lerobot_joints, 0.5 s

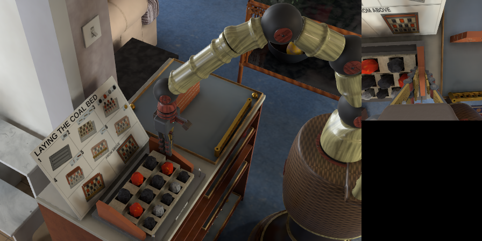R joints -13 23 32 82 0 44 27, 623 139 93, -1 0 -100, -25 -97 0, 15. Torso joints 219. Base. Camera 297 1135 1369, 18 -65 -73, -96 -28 1
{"j1.pos": -12.8, "j2.pos": 22.8, "j3.pos": 31.5, "j4.pos": 81.9, "j5.pos": 0.5, "j6.pos": 44.2, "j7.pos": 27.0, "grip.pos": 12, "t1.pos": 219.1, "forward.pos": 0.0, "left.pos": 0.0, "turn_left.pos": 0.0}

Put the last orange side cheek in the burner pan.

{"j1.pos": -13.2, "j2.pos": 22.4, "j3.pos": 32.1, "j4.pos": 82.6, "j5.pos": -0.5, "j6.pos": 42.8, "j7.pos": 28.0, "grip.pos": 0, "t1.pos": 219.0, "forward.pos": 0.3, "left.pos": -0.1, "turn_left.pos": 0.0}
